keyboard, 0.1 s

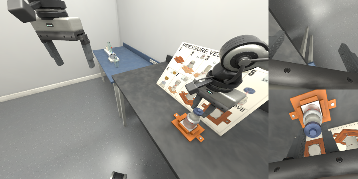R 245 273 205, 9 99 5, -42 0 91, 32. L -202 128 292, 0 100 0, -99 0 16, 110. Base. Camera 395, 0 65 76, 100 0 0

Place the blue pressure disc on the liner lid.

R> a1 f4 x10
